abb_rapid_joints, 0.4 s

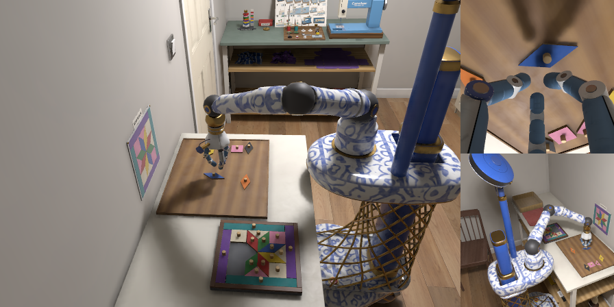R joints -47 64 -67 93 63 68 31, 563 55 867, 0 0 -100, 41 -91 0, 19, tips 0 -18 147, 15 8 146, -15 8 147. Torso joints 530. Base. Camera 377 1150 1717, 10 -80 -59, -99 -9 -5
MoveAbsJ [-47.4,64.4,-67.3,93.0,63.3,68.4,30.5], vmax, fine, tool0;
g_MoveTo 18.8;
Set_thumb [0.0,-17.5,146.6];
Set_index [15.4,8.3,146.4];
Set_middle [-14.9,8.4,146.6];
Set_torso [530.3];
Set_base [0.0,0.0,0.0];

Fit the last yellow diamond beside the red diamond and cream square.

MoveAbsJ [-31.1,69.1,-67.7,80.8,64.7,73.1,35.9], vmax, fine, tool0;
g_MoveTo 19.0;
Set_thumb [0.0,-17.6,146.6];
Set_index [15.4,8.1,146.4];
Set_middle [-15.0,8.5,146.6];
Set_base [0.0,0.2,0.0];
